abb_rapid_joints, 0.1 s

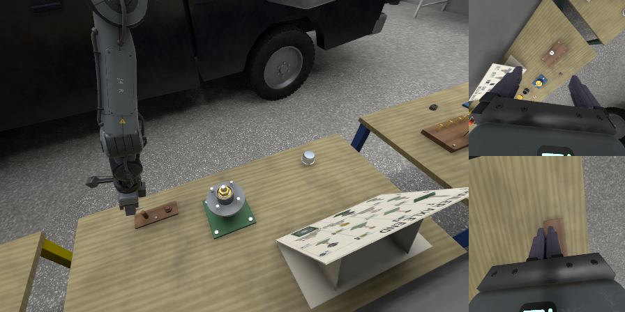R joints -7 87 -73 69 -13 -2 11, 57 -795 104, -9 -33 -94, -96 26 0, 7. L joints -25 136 32 94 -69 39 -124, 519 386 634, 18 -10 -98, -94 -31 -14, 94. Torso joints 615. Base. Camera 545 -673 696, -58 34 -74, 58 81 -8
T_ROB_R: MoveAbsJ [-7.5,87.0,-73.4,68.8,-13.3,-1.9,10.9], vmax, fine, tool0;
T_ROB_R: g_MoveTo 7.3;
T_ROB_L: MoveAbsJ [-25.1,135.7,31.6,93.7,-69.3,39.0,-124.2], vmax, fine, tool0;
T_ROB_L: g_MoveTo 94.0;
Set_torso [614.9];
Set_base [0.0,0.0,0.0];

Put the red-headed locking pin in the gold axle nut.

T_ROB_R: MoveAbsJ [-5.4,91.4,-71.2,80.5,-18.0,-8.8,13.1], vmax, fine, tool0;
T_ROB_R: g_MoveTo 0.2;
Set_base [0.1,-0.1,0.0];
